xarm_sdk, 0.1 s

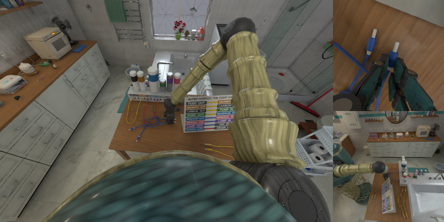R 611 -215 845, 0 -3 -100, -98 20 0, 12. Base. Head -18 52. Camera 123 -24 1662, 59 -19 -79, -31 -95 0
arm.set_servo_cartesian([610.7, -214.6, 845.5, -179.7, -1.9, -101.3])
arm.set_gripper_position(94)
base.move(0.0, 0.0, 0.0)
head.move(-17.9, 52.0)

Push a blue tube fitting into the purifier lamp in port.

arm.set_servo_cartesian([605.3, -198.1, 895.9, -179.7, -1.8, -101.0])
arm.set_gripper_position(0)
